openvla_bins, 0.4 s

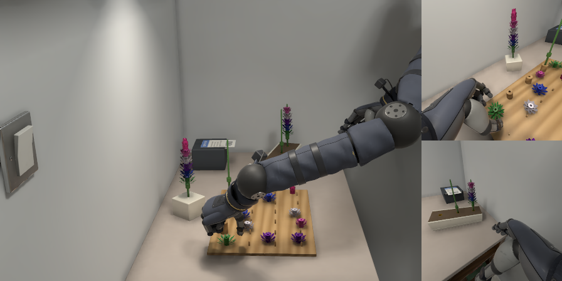R 466 -15 1786, -41 91 5, -49 -27 83, 96, tips 15 -12 123, 21 106 124, 4 106 125, -13 107 122, -28 104 102. L 36 211 1312, 20 74 65, 93 7 -37, 35, tips 15 -13 125, 15 -80 125, 6 -44 74, -10 -40 66, -21 -39 59. Camera 652, -5 -95 -30

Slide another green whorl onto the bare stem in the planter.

128 128 128 128 128 128 255 128 128 128 128 128 128 128 128 128 128 128 128 128 128 128 128 142 133 128 128 128 91 128 128 128 128 128 128 128 128 128 128 128 128 128 128 128
